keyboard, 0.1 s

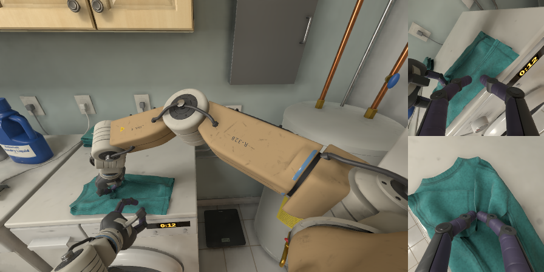R -334 474 402, -39 88 28, 55 -2 83, 0, tips 0 -7 148, 0 9 148. L -202 452 313, 0 48 87, 66 66 -37, 13, tips 0 15 146, 0 -15 147. Base. Head -45 31. Camera 498, 0 52 85, 100 0 0

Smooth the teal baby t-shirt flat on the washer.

R> a1 r4 s2 k1 e1
